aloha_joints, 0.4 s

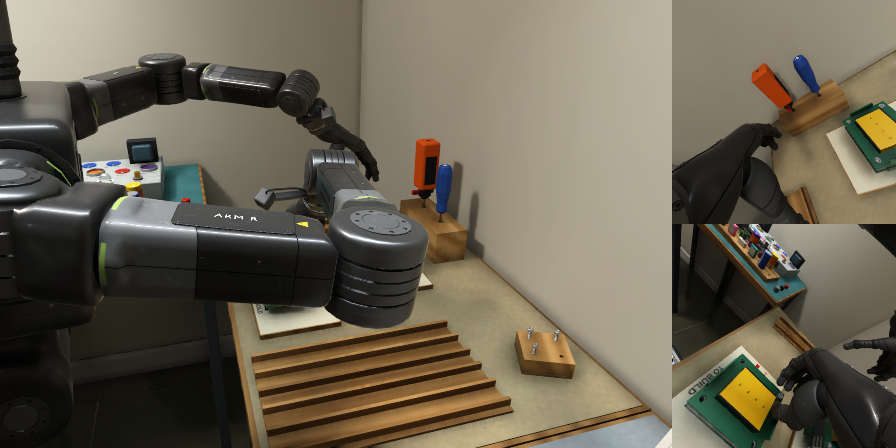R joints 85 24 -89 100 88 -51 -17, 426 57 80, 7 2 -100, 1 100 2, 22, tips 15 28 124, 21 64 125, 4 64 125, -12 65 122, -28 67 110. L joints 99 46 -96 93 64 -63 55, 598 218 142, -1 -1 -100, -100 0 1, 96, tips 15 21 119, 21 -113 120, 3 -99 125, -13 -114 118, -28 -111 97. Torso joints 257. Base. Camera 113 -714 529, 40 81 -42, 90 -44 0
[1.732, 0.796, -1.679, 1.627, 1.122, -1.105, 0.960, 1.00, 0.015, 0.021, 0.119, 0.021, -0.113, 0.120, 0.003, -0.099, 0.125, -0.013, -0.114, 0.118, -0.028, -0.111, 0.097, 1.483, 0.426, -1.552, 1.753, 1.537, -0.891, -0.299, 0.23, 0.015, 0.028, 0.124, 0.021, 0.064, 0.125, 0.004, 0.064, 0.125, -0.012, 0.065, 0.122, -0.028, 0.067, 0.110, 0.257, 0.000, 0.000, 0.000]

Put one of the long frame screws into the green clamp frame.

[1.732, 0.796, -1.679, 1.627, 1.122, -1.105, 0.960, 1.00, 0.015, 0.022, 0.119, 0.021, -0.113, 0.120, 0.004, -0.098, 0.125, -0.013, -0.114, 0.118, -0.029, -0.112, 0.097, 1.505, 0.436, -1.537, 1.764, 1.549, -0.911, -0.277, 0.00, 0.017, 0.051, 0.117, 0.020, 0.052, 0.122, 0.004, 0.058, 0.123, -0.012, 0.063, 0.122, -0.028, 0.065, 0.110, 0.257, 0.000, 0.000, 0.000]
